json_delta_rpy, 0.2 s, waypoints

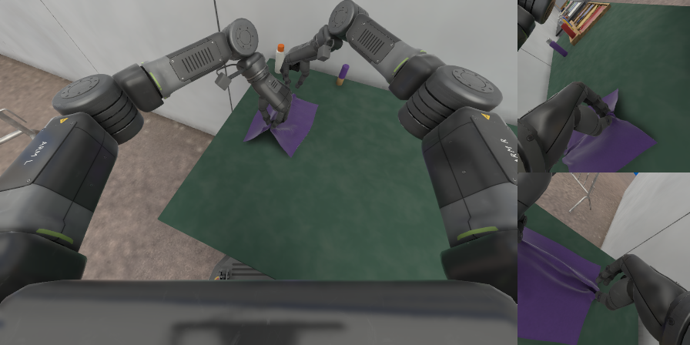R 676 -115 870, 0 1 -100, 46 89 1, 16, tips 14 30 124, 25 59 127, 5 64 126, -10 40 66, -21 39 59. L 498 -42 872, 0 0 -100, 46 89 0, 0, tips 16 -35 123, 21 -49 125, 6 -44 124, -10 -43 56, -22 -42 51. Base. Head 0 57. Camera 104 -1 1314, 46 0 -89, 0 -100 0

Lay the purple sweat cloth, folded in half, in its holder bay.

{"right": {"position": {"x": -2.2, "y": 1.5, "z": -2.1}, "rotation": {"roll": 0.7, "pitch": -0.6, "yaw": 0.0}, "grip": 0.44, "thumb": {"thumb_x": 1.0, "thumb_y": -12.1, "thumb_z": 0.0}, "index": {"index_x": -0.9, "index_y": 16.5, "index_z": -1.6}, "middle": {"middle_x": 1.0, "middle_y": 12.0, "middle_z": -0.5}, "ring": {"ring_x": -0.1, "ring_y": 0.0, "ring_z": 0.1}, "little": {"little_x": 0.2, "little_y": 0.0, "little_z": 0.0}}, "left": {"position": {"x": 0.0, "y": 0.3, "z": -0.1}, "rotation": {"roll": -0.1, "pitch": 0.0, "yaw": 0.0}, "thumb": {"thumb_x": 3.1, "thumb_y": -26.1, "thumb_z": -11.4}, "index": {"index_x": -1.7, "index_y": 14.7, "index_z": -7.0}, "middle": {"middle_x": -2.6, "middle_y": 11.2, "middle_z": -7.4}, "ring": {"ring_x": -0.1, "ring_y": -0.2, "ring_z": -0.1}, "little": {"little_x": 0.7, "little_y": 0.9, "little_z": 0.6}}, "base": {"forward": 0.2, "left": 0.4, "turn_left": 0.0}}
